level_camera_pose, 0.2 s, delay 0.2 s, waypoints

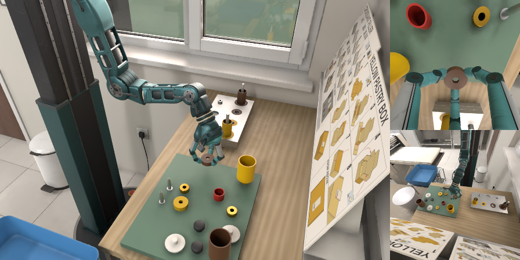R 41 732 781, 0 100 -1, -69 1 73, 41, tips 0 -27 152, 25 14 152, -26 15 152. Base. Camera 810, 0 61 79, 100 1 0
R510683445500600499431501573041t500500500i500500500m500500500 B500500500

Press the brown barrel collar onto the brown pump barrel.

R507671468500600500432500573027t500515494i479488490m520489491
